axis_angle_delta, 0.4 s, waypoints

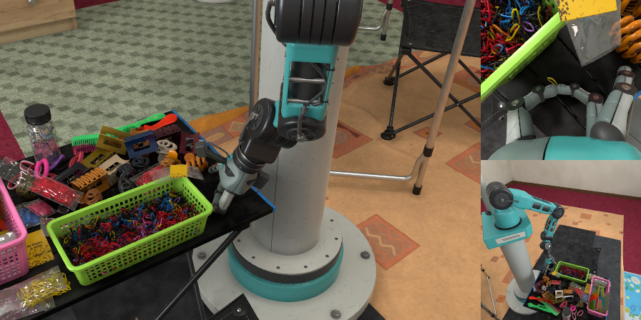R 234 -122 3, 1 -47 -88, -99 -13 6, 0, tips 0 -11 107, 19 79 114, 0 0 109, -19 85 110. Camera 990 82 714, -77 -16 -61, -22 98 2

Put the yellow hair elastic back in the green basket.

position: -0.8 1.2 3.6; rotation: -0.20 -0.98 0.08 0.9; thumb: 0.0 0.5 -0.2; index: 0.0 -0.7 0.5; middle: 0.0 -0.7 -0.4; ring: 0.0 -1.1 0.8
